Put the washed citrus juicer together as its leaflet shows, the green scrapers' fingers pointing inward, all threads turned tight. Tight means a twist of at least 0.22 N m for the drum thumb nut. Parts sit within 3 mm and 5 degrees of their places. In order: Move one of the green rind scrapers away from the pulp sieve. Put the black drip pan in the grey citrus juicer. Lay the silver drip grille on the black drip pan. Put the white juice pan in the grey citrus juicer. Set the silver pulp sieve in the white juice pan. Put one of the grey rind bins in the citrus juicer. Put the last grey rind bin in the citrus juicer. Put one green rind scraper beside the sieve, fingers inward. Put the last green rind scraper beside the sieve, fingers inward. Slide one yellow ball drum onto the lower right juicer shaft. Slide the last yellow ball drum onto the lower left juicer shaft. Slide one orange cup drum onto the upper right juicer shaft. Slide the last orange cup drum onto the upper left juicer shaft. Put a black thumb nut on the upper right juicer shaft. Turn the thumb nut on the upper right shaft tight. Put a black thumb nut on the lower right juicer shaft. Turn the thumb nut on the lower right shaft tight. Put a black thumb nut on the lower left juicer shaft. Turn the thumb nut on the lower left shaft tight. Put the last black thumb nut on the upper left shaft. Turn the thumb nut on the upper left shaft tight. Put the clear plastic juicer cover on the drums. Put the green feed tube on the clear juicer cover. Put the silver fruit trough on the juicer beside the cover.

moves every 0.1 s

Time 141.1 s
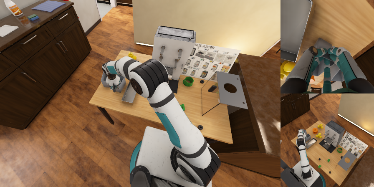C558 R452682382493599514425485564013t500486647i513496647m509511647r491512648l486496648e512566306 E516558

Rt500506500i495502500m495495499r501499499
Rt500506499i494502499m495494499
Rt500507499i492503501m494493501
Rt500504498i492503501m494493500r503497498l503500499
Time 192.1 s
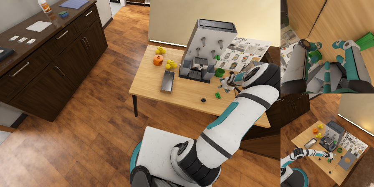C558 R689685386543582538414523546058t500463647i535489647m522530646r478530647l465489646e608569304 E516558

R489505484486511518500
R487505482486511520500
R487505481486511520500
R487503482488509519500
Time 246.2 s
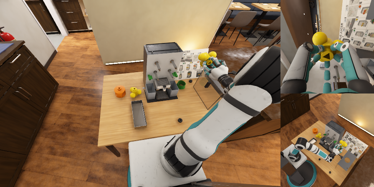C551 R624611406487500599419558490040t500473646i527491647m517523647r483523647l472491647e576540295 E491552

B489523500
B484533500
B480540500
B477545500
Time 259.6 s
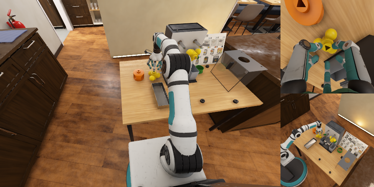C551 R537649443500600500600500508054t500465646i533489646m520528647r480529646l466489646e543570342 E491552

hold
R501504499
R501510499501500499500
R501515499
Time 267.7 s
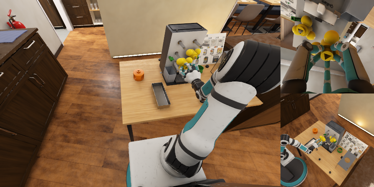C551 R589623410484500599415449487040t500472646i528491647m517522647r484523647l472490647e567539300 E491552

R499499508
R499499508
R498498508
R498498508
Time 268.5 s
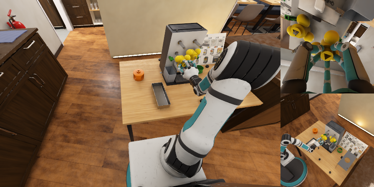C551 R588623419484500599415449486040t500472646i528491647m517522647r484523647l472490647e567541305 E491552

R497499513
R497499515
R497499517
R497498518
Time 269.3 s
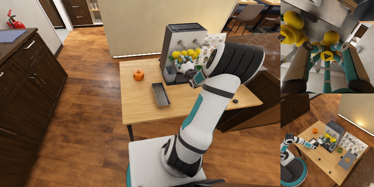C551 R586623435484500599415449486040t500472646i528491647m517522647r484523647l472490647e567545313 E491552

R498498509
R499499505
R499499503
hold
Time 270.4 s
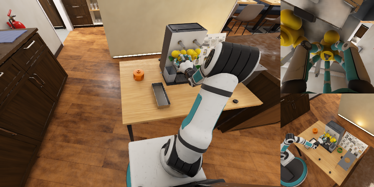C551 R585623437484499599415449486048t500468646i531490646m519526646r481526646l469490646e567546315 E491552

Rt500495501i504499501m502503501r498503501l497499501
Ri501500500r500501500
Ri499500500m500499500
Rt500501500l501500500
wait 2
R501499495t500501500
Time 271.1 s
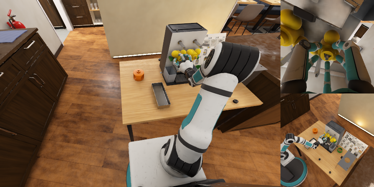C551 R585623437484499599415449486055t500464647i534489646m521528647r480529646l467489647e567546315 E491552

R502499490500500499500
R503499483
R502499477500498499500
R499499473500496497500
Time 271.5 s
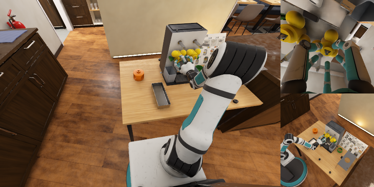C551 R586623430483500598415450485054t500465647i534489646m521528647r480529646l467489647e568544311 E491552

R495500472501493494500
R485500478501488491500
R476502485501484488500
R466502493501480486500
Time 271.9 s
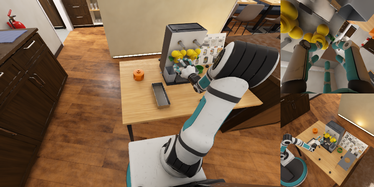C551 R581624422470502595412460473054t500465647i534489646m521528647r480529646l467489647e568543307 E491552

R459503500501477484500
R454505506501476484500
R452506509501476484500
R451506511501476484500
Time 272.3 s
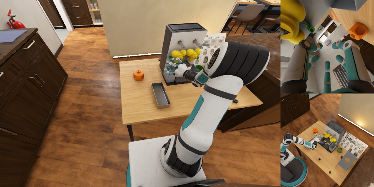C551 R559627423438513577422483440054t500465647i534489646m521528647r480529646l467489647e567544311 E491552

R451505512502476485500
R452506512502476485500
R452506512503476485500
R453506511504477485500
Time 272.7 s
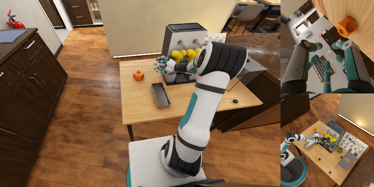C551 R536630427419527551447502415054t500465647i534489646m521528647r480529646l467489647e563549320 E491552

R454506510504478485500
R458506508504480486500
R464505506503482488500
R473503504502487491500
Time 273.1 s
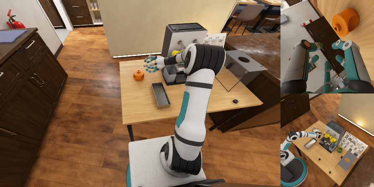C551 R517634431414544526478515404054t500465647i534489646m521528647r480529646l467489647e557554328 E491552

R482502503502491494500
R491500501
R498499500501499499500
hold
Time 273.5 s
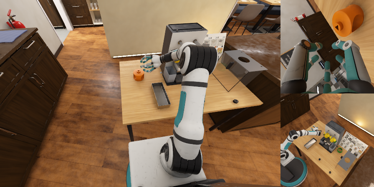C551 R512635432415548520487518402054t500465647i534489646m521528647r480529646l467489647e554556330 E491552

hold
hold
R500495499e500497501
R500487499e500490501
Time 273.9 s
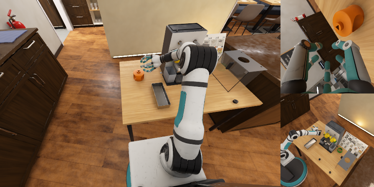C551 R512634432415548520487518402054t500465647i534489646m521528647r480529646l467489647e554556330 E491552

R500480499e500483500
R501475499e500480500
R501476499e500480500
R501478499e500481500
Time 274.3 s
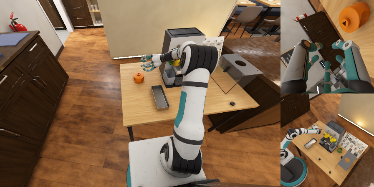C551 R512633432415548520487518402054t500465647i534489646m521528647r480529646l467489647e554556329 E491552

R500480499e500482501
R500481499e500482502
R500480499e500481502
R501479499e500481501
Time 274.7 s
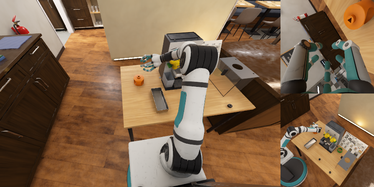C551 R512633432415548520487518402054t500465647i534489646m521528647r480529646l467489647e554556329 E491552

R501480499e500482501
R501486499e501484503
R500494499e500491504
hold
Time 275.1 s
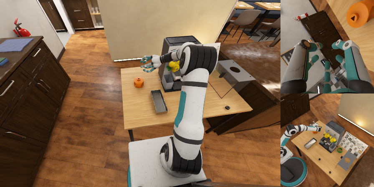C551 R512635432415548520487518402054t500465647i534489646m521528647r480529646l467489647e554556330 E491552

hold
hold
hold
R499503500501497497500
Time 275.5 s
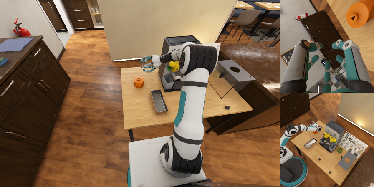C551 R512635432415549520488518402054t500465647i534489646m521528647r480529646l467489647e554556330 E491552

R497508502502494493500
R494515504504490488500
R493520505505486484500
R492524507506484481500
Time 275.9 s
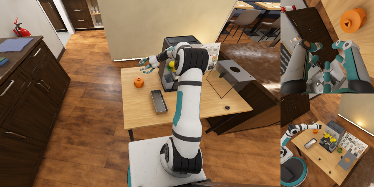C551 R510643434424564509510525404054t500465647i534489646m521528647r480529646l467489647e552560334 E491552

R492526508507483480500
R491526508507482479500
R490526509507482478500
R490526510507482477500
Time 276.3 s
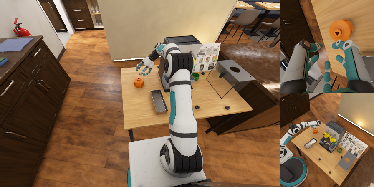C551 R506657438448585498544525414054t500465647i534489646m521528647r480529646l467489647e544568341 E491552

R491525510506481477500
R491524510506482478500
R491523509506483478500
R492520508506484480500
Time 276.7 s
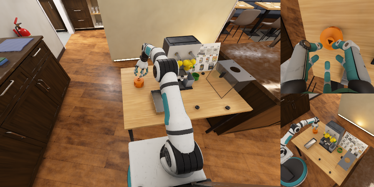C551 R503668442480598496573512432054t500465647i534489646m521528647r480529646l467489647e534579347 E491552

R493517507505486482500
R495512506504489486500
R496508504503492491500
R499503501502496495500
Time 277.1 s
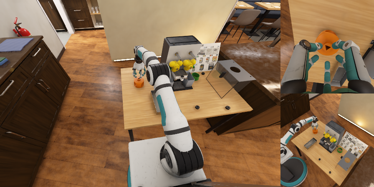C551 R501673445499600499583501445054t500465647i534489646m521528647r480529646l467489647e527587349 E491552

hold
hold
R501499499
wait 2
R501504499
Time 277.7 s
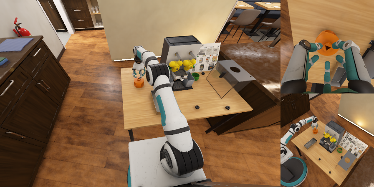C551 R501673445500600500583500445054t500465647i534489646m521528647r480529646l467489647e526587349 E491552

R501509499
R501515499500499500500
R501518499
R501519499500499501500
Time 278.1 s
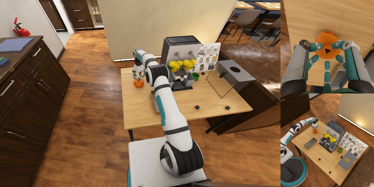C551 R501680445500600500584500445054t500465647i534489646m521528647r480529646l467489647e526590350 E491552

R501517499
R501511499501499500500
R501506499
R501502499
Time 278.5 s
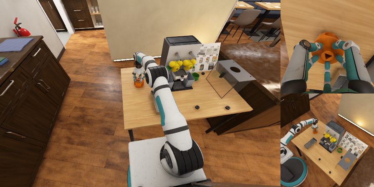C551 R501686445500600500585501447054t500465647i534489646m521528647r480529646l467489647e526592350 E491552

hold
hold
Rt500504500i497501500m498497500r501497500l504501500
Rt500507500i494502500m496495500r504494500l507503500
Rt500510500i491503500m494492500r505492500l510503500
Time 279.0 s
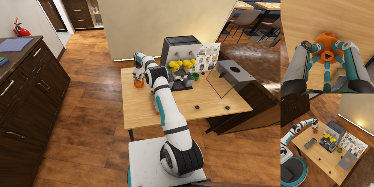C551 R501686445500600500585501447046t500470647i530490647m519525647r482525647l471490647e526592351 E491552

R501501499t500511500i489504500m493491500r507491500l511504500
Rt500505500i495502500m497496500r503496500l505502500
Rt500504500i495502500m497496500r503496500l505502500
Rt500505497i494502497m496494497r504495497l506502497
Rt500513493i484505491m490486491r510486491l516505491
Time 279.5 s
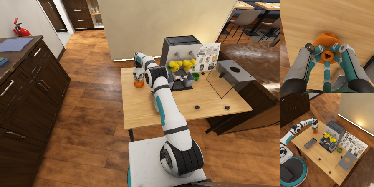C551 R501686445500600500585501447034t500476647i523492647m515520647r485520647l477493647e526592351 E491552

R501500499t500518490i477507486m485480486r515480486l523508486
R501497499t500516492i480507488m487482488r513482488l521507488
R501492499t500516491i479507488m486481487r513481487l522507487
R501487499t500517491
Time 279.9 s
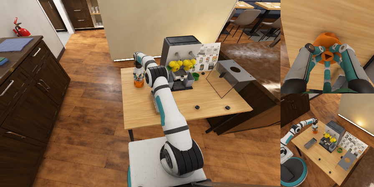C551 R501685445500600500585500447030t500478646i522493646m514519646r486519646l479493646e526592350 E491552

R501484499
R501482499
R501482499
R501485499
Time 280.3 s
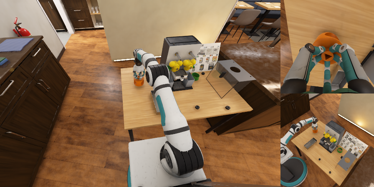C551 R501678445500600500585501447030t500478646i522493646m514519646r486519646l479493646e526588349 E491552

R501490499
hold
hold
hold
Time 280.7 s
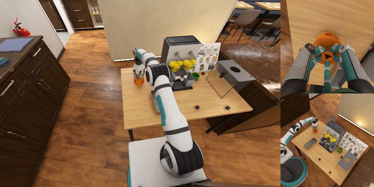C551 R501676445500600500585501447030t500478646i522493646m514519646r486519646l479493646e526587349 E491552

R509495496498502504500
R519492491497505508500
R530488485496508513500
R537484480496510517500
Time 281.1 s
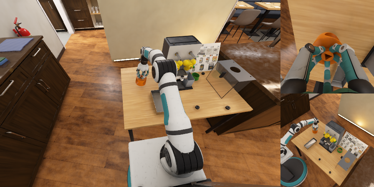C551 R510673440485599496579510439030t500478646i522493646m514519646r486519646l479493646e533581347 E491552

R544481476496512519500
R548479472497513521500
R550478470499515522500
R551477470501517522500
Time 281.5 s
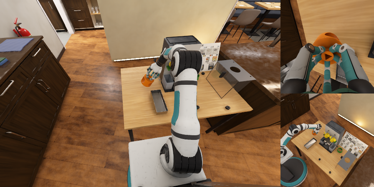C551 R530664428454589501557531424030t500478646i522493646m514519646r486519646l479493646e550564338 E491552

R551478470502518521500
R551479470503518519500
R551479472504520518500t500516491m487480486l522508487
R551479473506521518500
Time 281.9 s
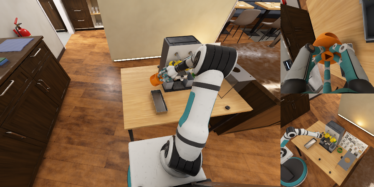C551 R549656418435573520525546415030t500478646i522493646m514519646r486519646l479493646e564553324 E491552

R551479475507522517500
R551479477507523516500
R551480479508523515500t500517491i479507487m486480486r514480486l522508486
R551480481508523514500
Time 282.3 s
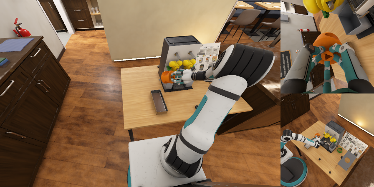C551 R572646409432552552482557420030t500478646i522493646m514519646r486519646l479493646e573547312 E491552

R552479483509523514500
R552479484510523513500
R552478486511523512500
R551478489511523512500
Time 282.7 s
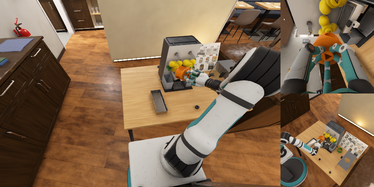C551 R599635403451527583441560446030t500478646i521493646m514519646r486519646l479493646e579544303 E491552

R548480493511522512500
R545481498511522512500
R537485506510519511500
R527488514509515509500
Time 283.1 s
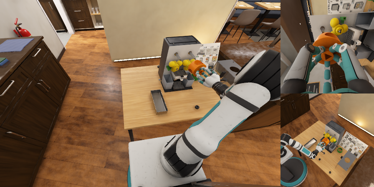C551 R618627404476506597419554477030t500478646i521493646m514519646r486519646l479493646e583545300 E491552

R515492520507511506500
R506495521504507504500
R500497518
R497498513501501501500
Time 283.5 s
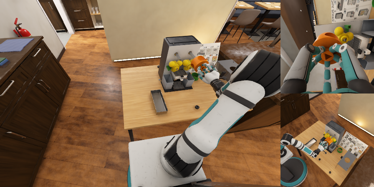C551 R622626412485501599415550486030t500478646i521493646m514519646r486519646l479493646e584547304 E491552

R497498507
R498499501
hold
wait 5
R499498499
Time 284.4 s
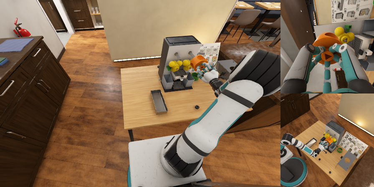C551 R621626414485500599414550487030t500478646i521493646m514519646r486519646l479493646e583548305 E491552

R498498499i479508488r513479486
hold
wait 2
R499498500
R498497502501499501500
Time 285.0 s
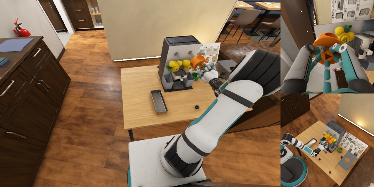C551 R621626414485500599414550487030t500478646i521493646m514519646r486519646l479493646e583548305 E491552

R497497505
R497498507501500500500
R497498509
R498498509501500500500
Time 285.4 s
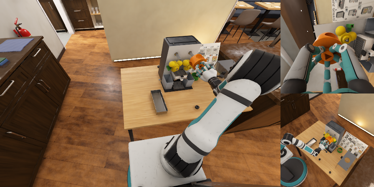C551 R620625417485500599414550487030t500478646i521493646m514519646r486519646l479493646e583549307 E491552

R498498508
R498498508
R498498508
R498499508
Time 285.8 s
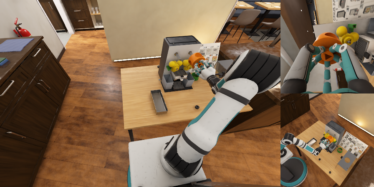C551 R619625421485499599414549487030t500478646i521493646m514519646r486519646l479493646e583550309 E491552

R497498513
R496499516
R496498516501500500500
R496498516
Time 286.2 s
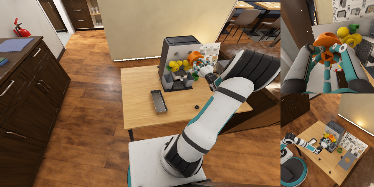C551 R618625428485499599414549487030t500478646i522493646m514519646r486519646l479493646e583551312 E491552

R496498518
R496498518
R496498517
R496497516
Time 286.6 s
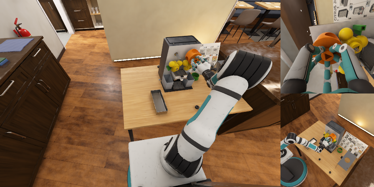C551 R617625436485499599414549487030t500478646i522493646m514519646r486519646l479493646e582554317 E491552

R496497513
R496498509
R497498506
R498497503
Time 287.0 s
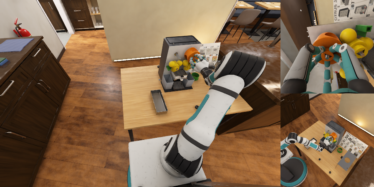C551 R616625441485499599414549487030t500478646i522493646m514519646r486519646l479493646e582556319 E491552

hold
R498497500
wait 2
Rt500509496i489504495m492489494r507489494l512504494
Rt500500501i499500500m500499500r500499500l501500500
Rt500499500i501500500m500501500r500501500l499500500
Rr499500500
Rt500499499i500500499m500500499r499500499l499500499
Ri501500500m500501500r499501500
